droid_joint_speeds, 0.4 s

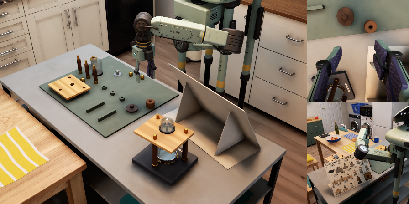R joints -78 110 65 121 60 99 47, 577 67 1002, 1 1 -100, -99 13 -1, 57. Torso joints 613. Base. Camera 1470 1071 1828, -56 -59 -58, -72 69 -1

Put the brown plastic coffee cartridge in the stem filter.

[-0.13, -0.17, 0.24, 0.50, 0.24, -0.27, -0.29, 0.53, 0.000, 0.000, 0.000, 0.000]
